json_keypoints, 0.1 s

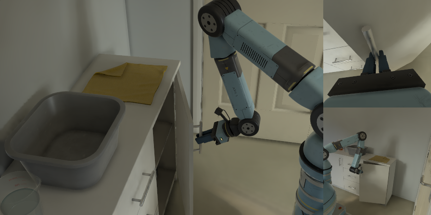R 617 -215 220, 87 1 -50, 1 -100 0, 14. Camera 411 1043 1292, 23 -78 -58, -97 -25 -4
{"arm": {"points": [512.8, -215.6, 279.6, 616.7, -197.7, 219.8, 617.1, -231.8, 219.9]}}

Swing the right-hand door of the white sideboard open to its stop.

{"arm": {"points": [481.9, -232.8, 279.3, 585.8, -221.8, 219.4, 586.0, -242.1, 219.5]}}
